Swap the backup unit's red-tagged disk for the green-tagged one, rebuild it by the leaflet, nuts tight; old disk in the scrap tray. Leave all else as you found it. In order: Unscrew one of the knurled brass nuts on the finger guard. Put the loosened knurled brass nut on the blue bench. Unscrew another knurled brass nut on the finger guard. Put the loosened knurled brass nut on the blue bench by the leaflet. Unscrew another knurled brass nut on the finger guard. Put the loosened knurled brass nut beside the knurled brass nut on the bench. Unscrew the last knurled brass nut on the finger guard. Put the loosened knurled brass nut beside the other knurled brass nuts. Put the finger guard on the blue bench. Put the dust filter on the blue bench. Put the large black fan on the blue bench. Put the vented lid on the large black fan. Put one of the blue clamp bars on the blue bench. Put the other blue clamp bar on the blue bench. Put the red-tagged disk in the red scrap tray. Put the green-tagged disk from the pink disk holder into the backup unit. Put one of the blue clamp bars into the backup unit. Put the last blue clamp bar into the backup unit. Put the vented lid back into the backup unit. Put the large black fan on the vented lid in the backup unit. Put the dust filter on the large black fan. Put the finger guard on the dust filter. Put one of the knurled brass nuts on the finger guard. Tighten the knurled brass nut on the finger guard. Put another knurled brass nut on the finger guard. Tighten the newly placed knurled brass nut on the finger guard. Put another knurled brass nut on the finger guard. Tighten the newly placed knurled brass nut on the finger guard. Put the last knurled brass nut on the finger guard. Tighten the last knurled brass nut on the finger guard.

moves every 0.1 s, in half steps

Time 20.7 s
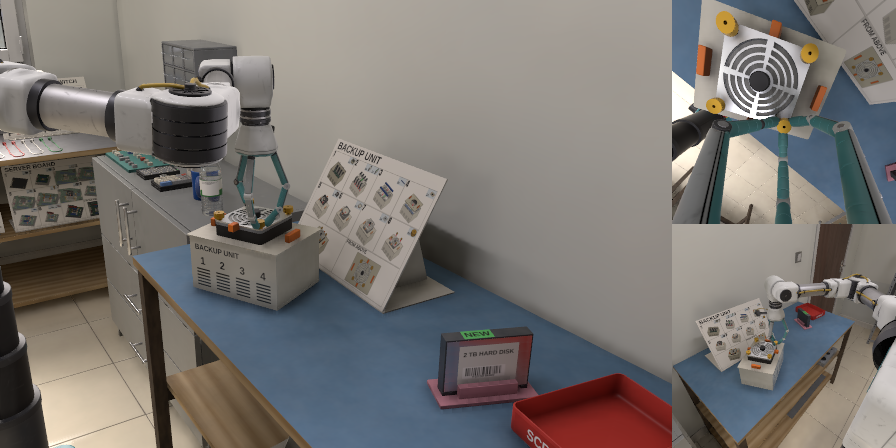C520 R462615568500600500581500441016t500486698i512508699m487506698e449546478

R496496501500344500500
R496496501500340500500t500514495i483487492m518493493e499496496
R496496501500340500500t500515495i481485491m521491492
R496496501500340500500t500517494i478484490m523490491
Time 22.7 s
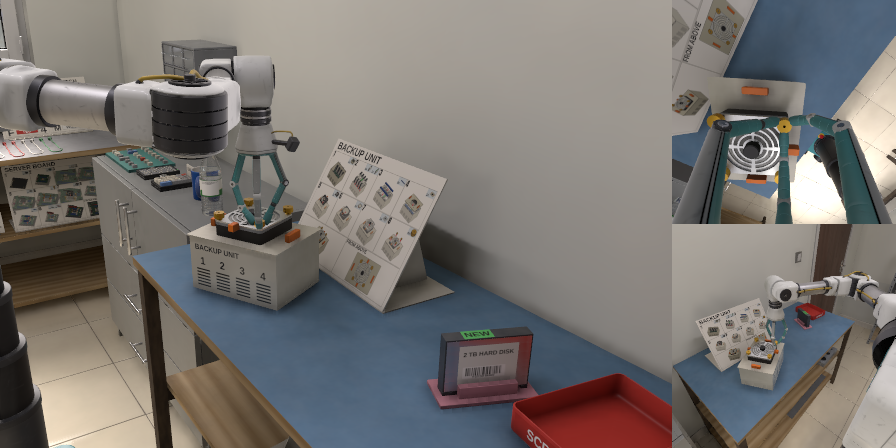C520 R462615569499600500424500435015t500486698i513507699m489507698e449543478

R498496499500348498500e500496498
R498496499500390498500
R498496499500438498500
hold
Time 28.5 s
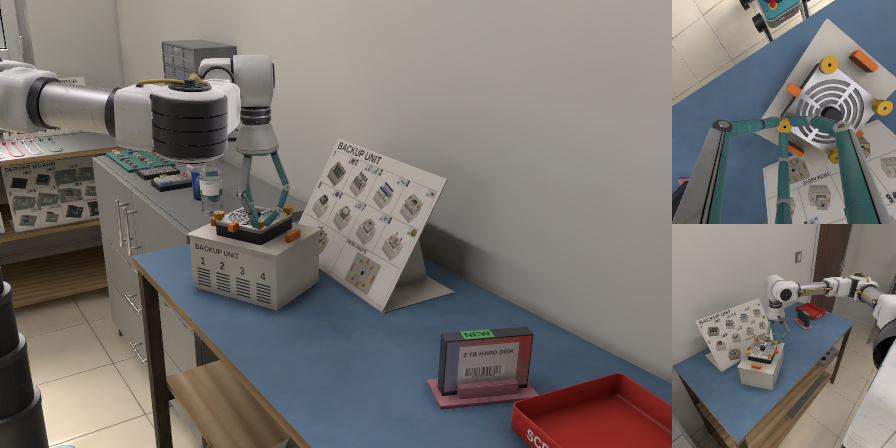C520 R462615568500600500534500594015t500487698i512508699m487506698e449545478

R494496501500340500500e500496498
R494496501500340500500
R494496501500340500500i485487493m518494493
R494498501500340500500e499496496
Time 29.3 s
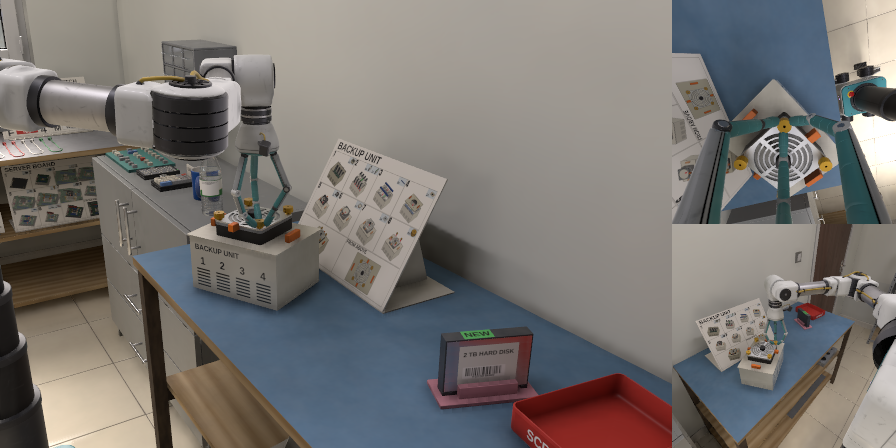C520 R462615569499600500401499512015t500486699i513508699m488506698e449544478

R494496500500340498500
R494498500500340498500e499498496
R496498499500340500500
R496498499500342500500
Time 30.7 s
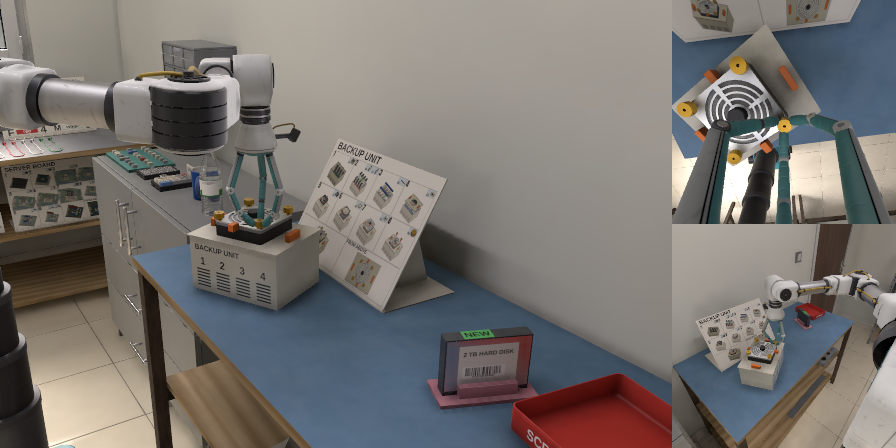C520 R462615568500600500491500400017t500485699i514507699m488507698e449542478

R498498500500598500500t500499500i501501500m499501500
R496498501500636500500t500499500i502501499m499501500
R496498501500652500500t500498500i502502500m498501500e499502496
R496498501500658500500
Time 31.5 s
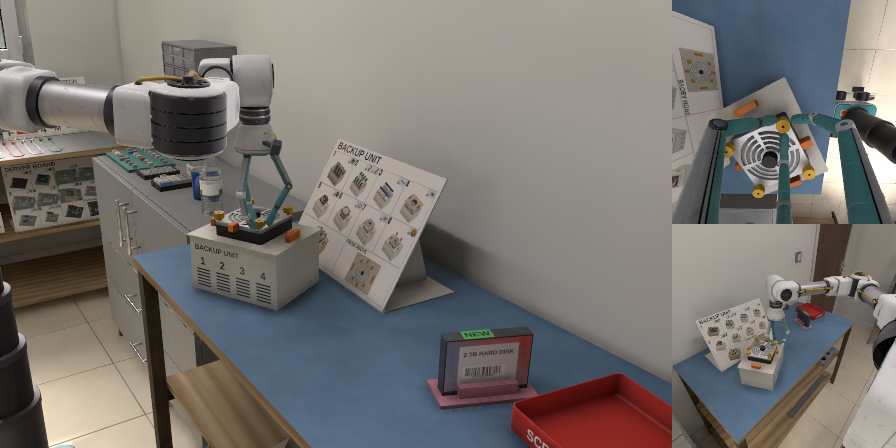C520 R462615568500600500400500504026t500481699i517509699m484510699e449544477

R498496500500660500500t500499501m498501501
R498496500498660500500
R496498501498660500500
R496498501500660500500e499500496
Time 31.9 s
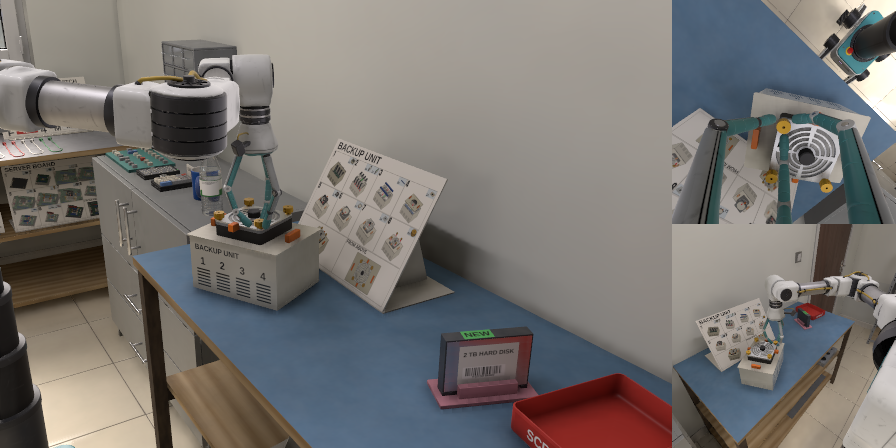C520 R462615568500600500441500581029t500479700i518510699m482511700e449544478

R496498501500658500500
R496498501500658500500
R498496500500660500500
R499498502500660500500
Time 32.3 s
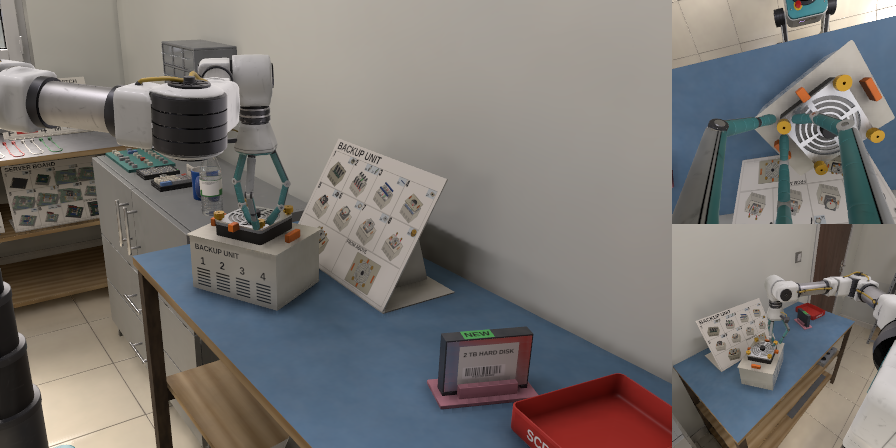C520 R462615568500600500526500597029t500479700i518510699m482511700e449544478

R498498500500660500500e499502494
R496498501500660500500
R496496501502660500500
R496498501500660500500
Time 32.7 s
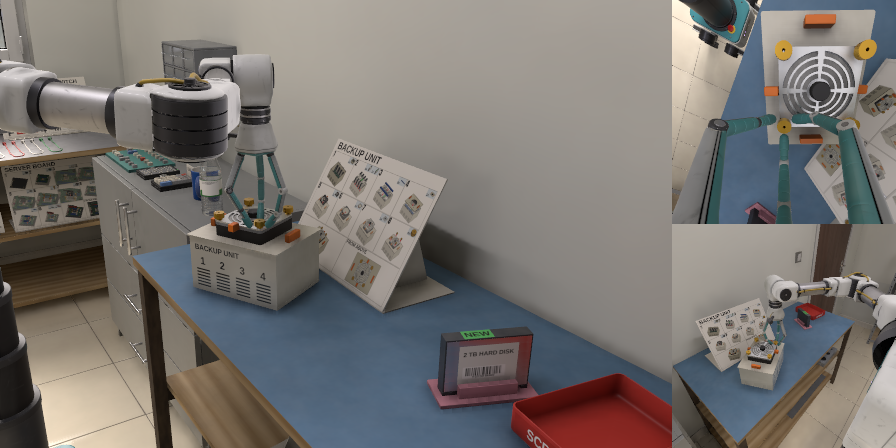C520 R462615569500600500592500540029t500479700i518510699m482511700e449545478

R496498499500660500500e498500492
R498498500500660500500
R498496500500658500500
R496498501500658500500
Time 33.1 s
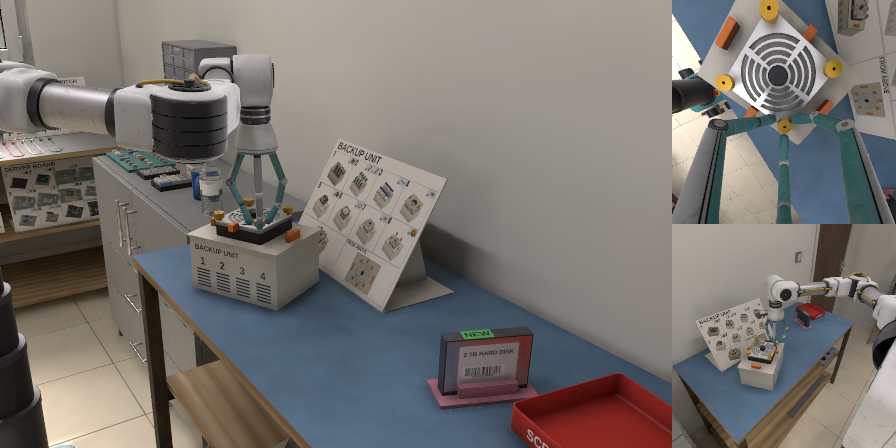C520 R462615568500600500588500453029t500479700i518510699m482511700e449545478

R496498501500650500500
R496498501500610498500
R496496501500562498500
hold
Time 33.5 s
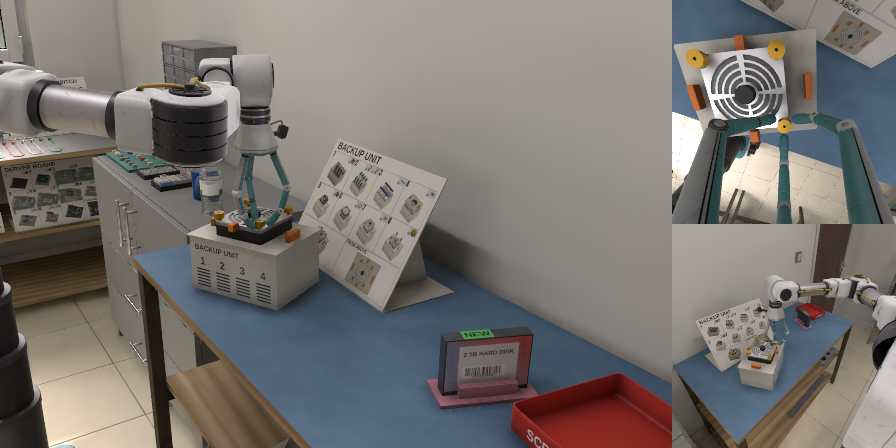C520 R462615568500600500539500408029t500479700i518510699m482511700e449546478

hold
R498498500
hold
Rt500506500i496498500m505497500
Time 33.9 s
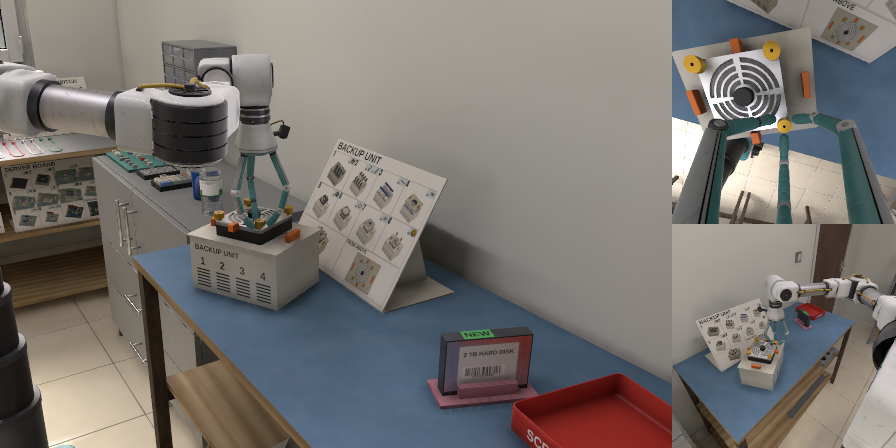C520 R462615568500600500537500407028t500480700i518510699m482511700e449546478

hold
Rm505497500
Rt500503499i497498499m503498499
R496498501500474500500t500508497i491495497m508495496e499494494
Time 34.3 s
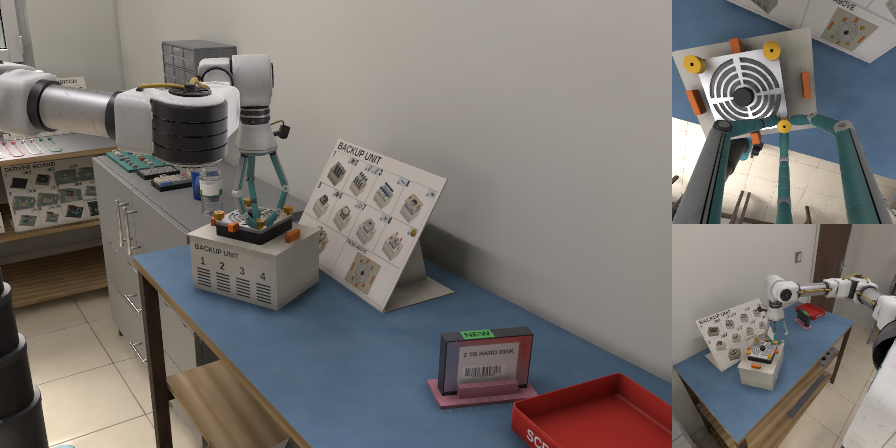C520 R462615568500600500537500407018t500485700i514508699m487508699e449546478

R496498501500426500500m509495496
R496498501500380500500t500508497i490494496m509495496
R496496499500354500500t500509497i489492496m511494496
R496496499500344500500t500510497i488491495m513493495e499496496
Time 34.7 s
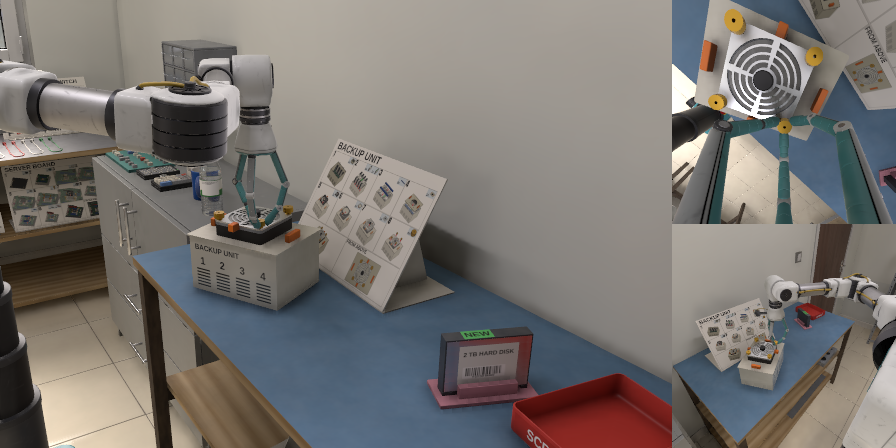C520 R462615569500600500585500447016t500486699i513508699m487507699e449546478

R498496499500342500500t500512496i486490494m516491494
R498496500500340500500t500513495i484489493m517490493
R498496500500340500500i483490493m518490493e500496498
R496496501500340498500
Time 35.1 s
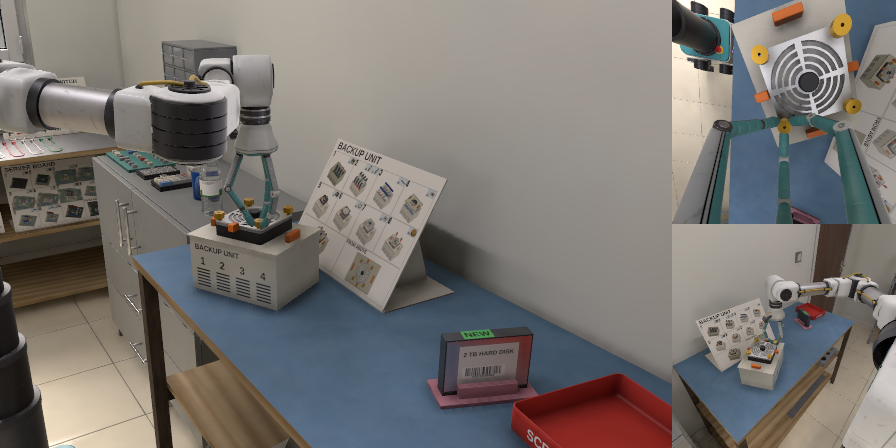C520 R462615568500600500598500522016t500487698i513508698m488507699e449545478

R496496501500340498500
R496496501500340498500e500496498
R498496500500340500500
R496496501500340500500
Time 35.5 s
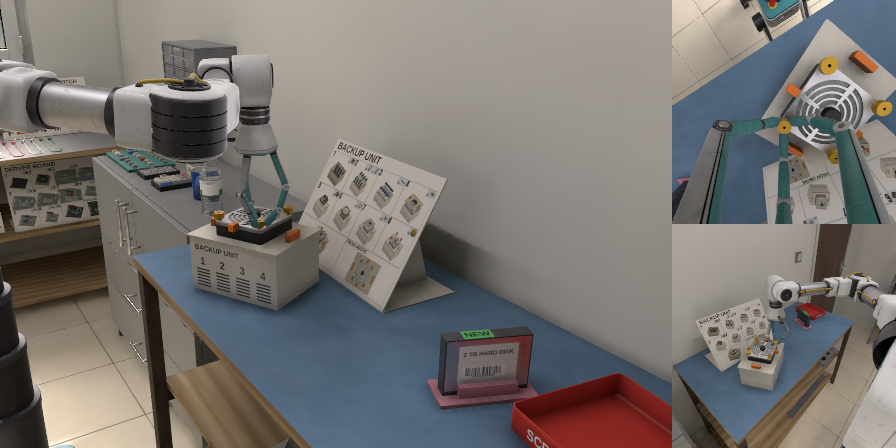C520 R462615568500600500533500594016t500487698i512508698m487507699e449545478

R496496501500340500500e500494498
R497496503500340500500
R497496503500340500500
R497496503500340498500
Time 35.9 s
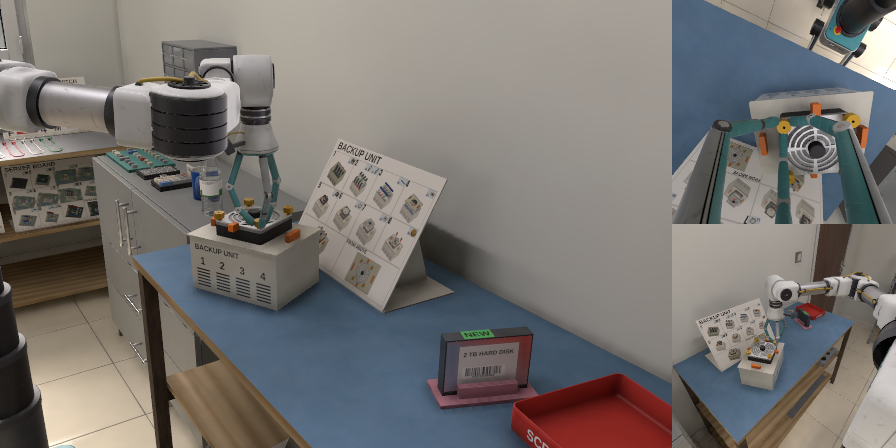C520 R462615568499600500447499585016t500486698i512508698m487507699e449544477

R496496501500340498500i485490494m519492493e500496498
R494496501500340498500
R494496501500340500500
R494496501500340500500e500496498
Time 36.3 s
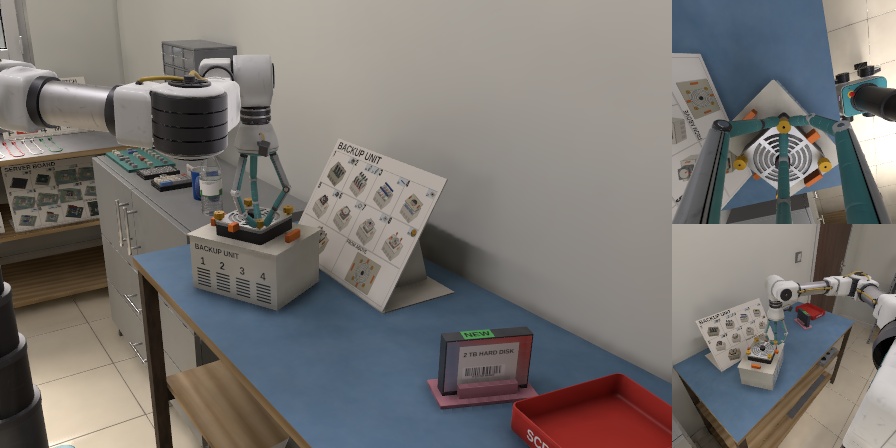C520 R462615568500600500401500512016t500486699i512507698m487507699e449544478

R496496501500340500500
R494496501500340498500
R494498501500340498500e499496496
R494498501500340498500
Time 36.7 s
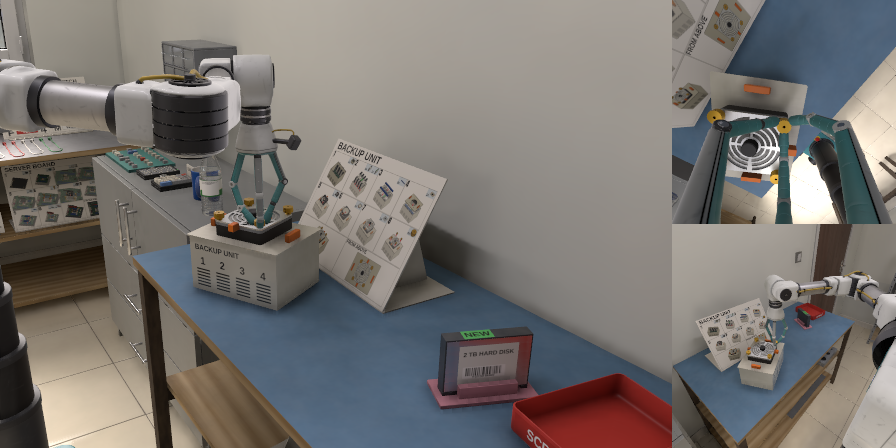C520 R462615568500600500421500438016t500486699i513507699m488507699e449543478

R496498499500340500500
R496498499500368500500
R496498499500416500500
hold
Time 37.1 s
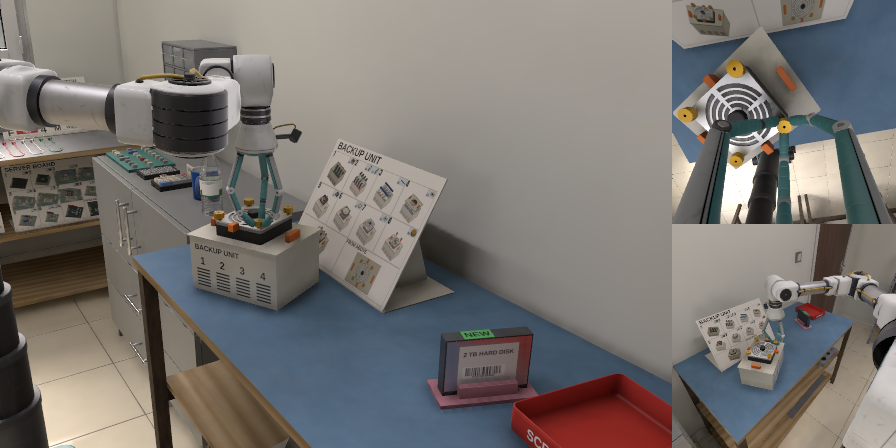C520 R462615569500600500489500401016t500486698i513507699m488507699e449543478

Rt500513496i483491493
R496498499500496500500
hold
hold
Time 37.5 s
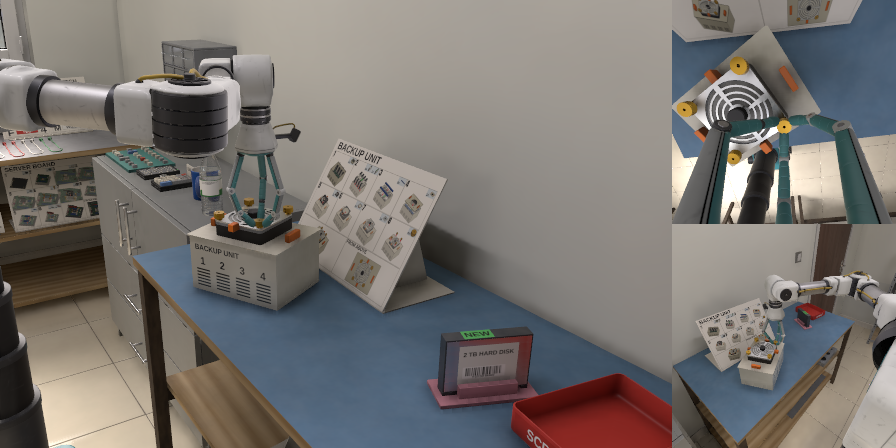C520 R462615569500600500492500400016t500486699i513507699m488507699e449543478

hold
Rt500510497i487494495m513493495
R496498499500508500500t500503499i495498498m504498498
R496498501500546500500t500499500i501500500m499500500
R496498501500590500500t500499500i501500500m499501500e499498496
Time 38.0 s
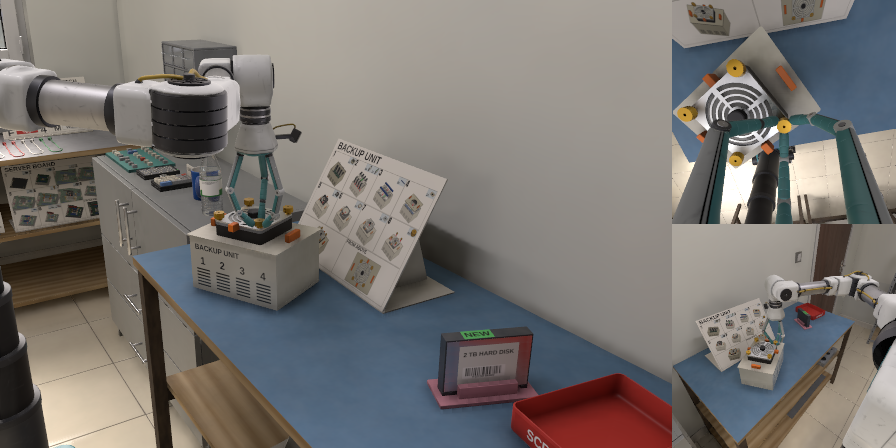C520 R462615568500600500487500401018t500485699i515507699m487508699e449543478

R496496501500624500500t500499500i501501500m498501500
R498496500500640500500t500498500i501502500m498501500
R498496500500644500500t500497500m498501500
R498498500500646500500e500500498
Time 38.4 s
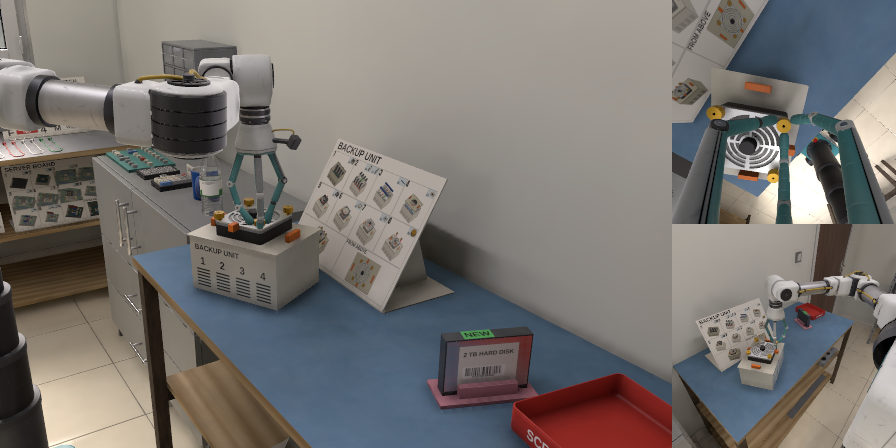C520 R462615568500600500418500443024t500481699i516509699m485509699e449543478

R498496500500646500500m498501500
R498496500500646500500t500499500i501501500
R496496501500646500500m498501500
R496498501500646500500t500499500e499500496
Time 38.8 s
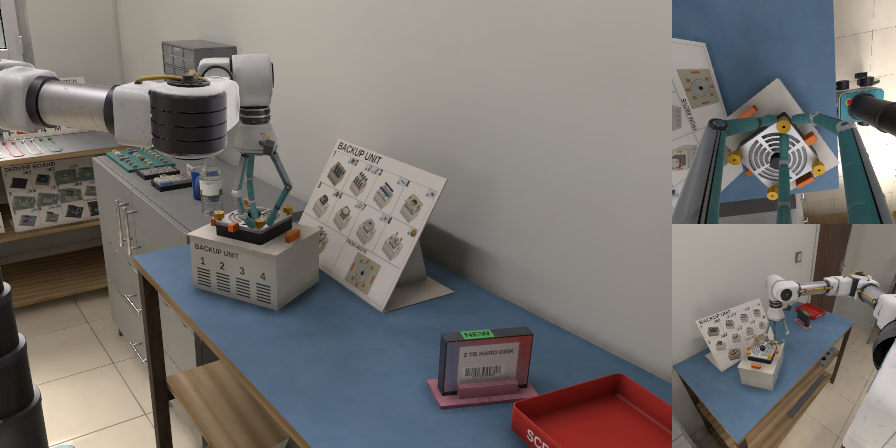C520 R462615568500600500402500521027t500480699i517510699m483510699e449543477

R496498501500646500500
R498498500500646500500
R498498500500646502500m500500501
R498498500500646502500
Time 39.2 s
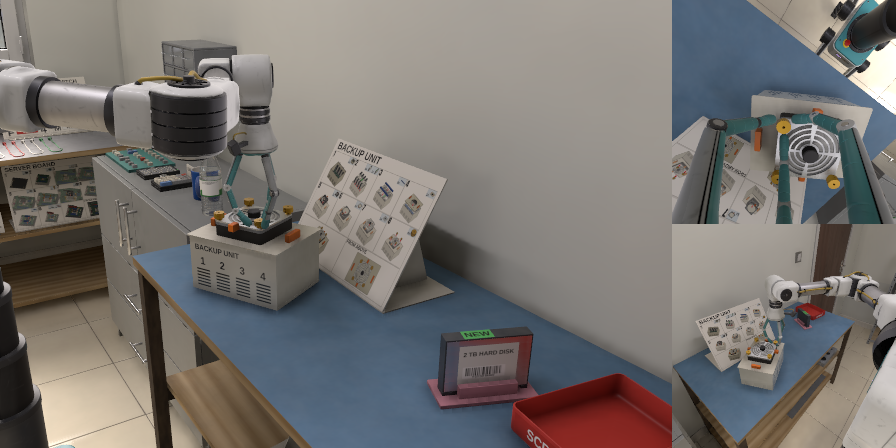C520 R462615568500600500449500586028t500480699i517510699m482511700e449544478

R496496501500646500500e499500496
R496498501500646500500
R496498501500644500500
R496498501500638500500
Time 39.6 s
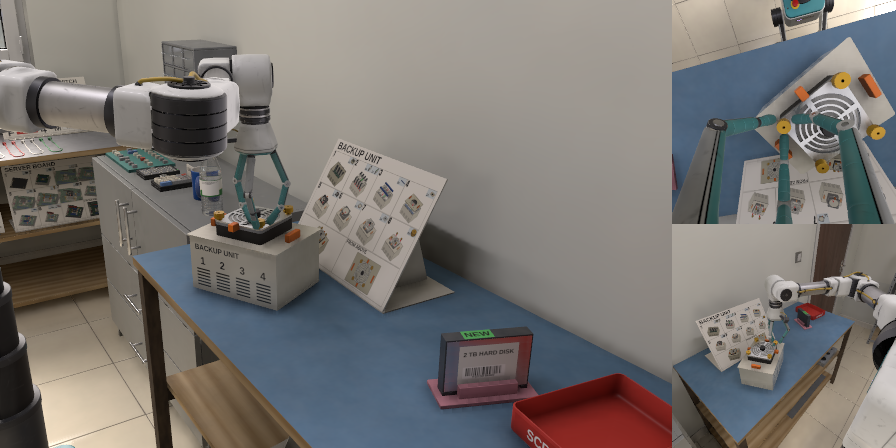C520 R462615568500600500528500596028t500480699i517510699m482511700e449544478

R498498500500600500500
R496498501500556500500
hold
hold
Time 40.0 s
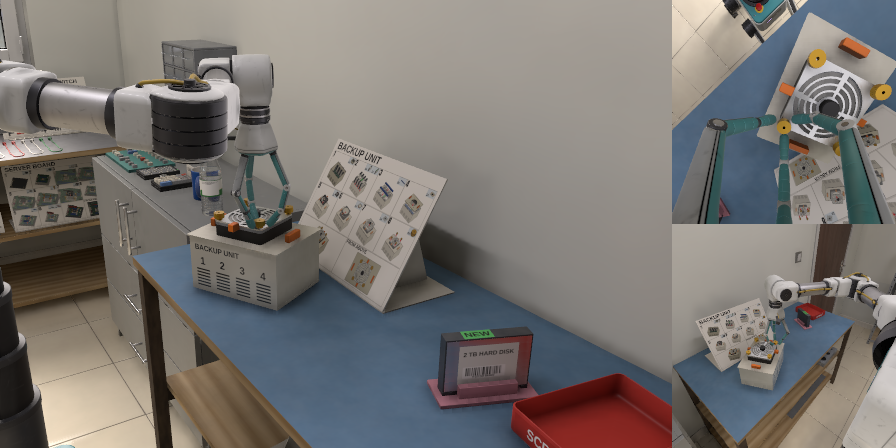C520 R462615568500600500558500581028t500480699i517510699m482511700e449545478

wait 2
Rt500504501i497498501m505497500
hold
Rt500504500i496498500
R498498500500492500500t500503499i496498498m505497498
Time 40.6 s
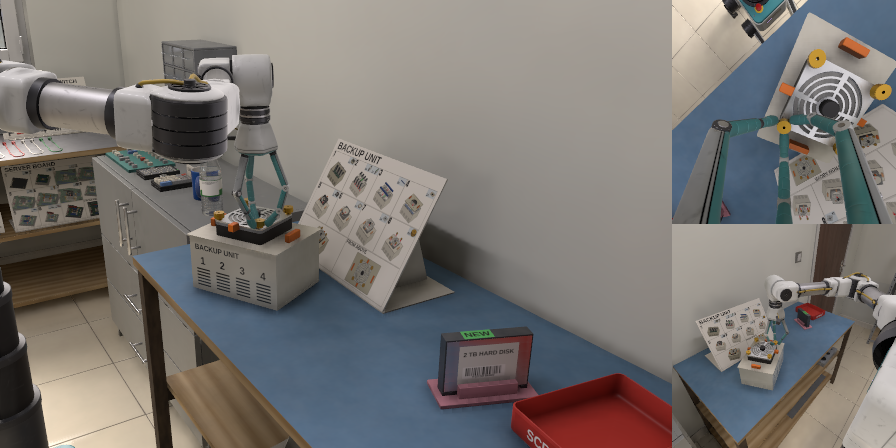C520 R462615568500600500558500581020t500484700i514508700m486509700e449545478

R498498500500456500500t500507497i491495496m510494496e499494496
R498498500500412500500t500507497i491495496m511493495
R496496501500376500500t500508497i490494496m513493495
R496496501500360500500i490493496
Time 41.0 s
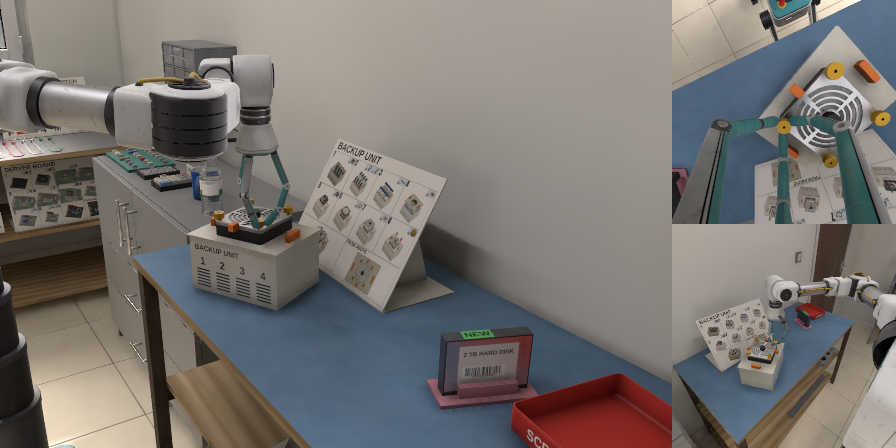C520 R462615568500600500524500597017t500485698i512508698m487506699e449544478

R496496501500356500500t500509497i489492496m515494495e499496496
R496496501500354500500t500510497i487491495m517493494
R496496501500354498500t500512496i485490494m519493493
R496496501500354498500t500513496m520492493
